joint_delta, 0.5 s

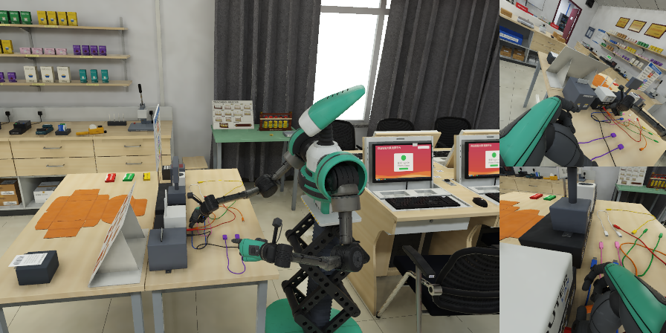R joints 41 7 -38 67 -17 -94 137, 612 -184 31, 52 0 -85, -13 -99 -8, 14, tips 15 27 105, 20 68 108, 7 43 72, -10 40 64, -22 40 56. L joints 1 25 32 107 95 -90 13, 397 288 217, -14 -90 -40, -99 15 1, 72, tips 15 12 123, 15 -106 124, 6 -44 74, -10 -40 67, -21 -39 60. Torso joints 301. Base. Camera 605 1412 934, -16 -92 -35, -99 16 3

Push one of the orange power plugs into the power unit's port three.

R416637457689553611337501t501500501i499499499m500500502r500500502l500500503 L501501500500500500501500t500500500i500500500m500500500r500500500l501500499 B500500500
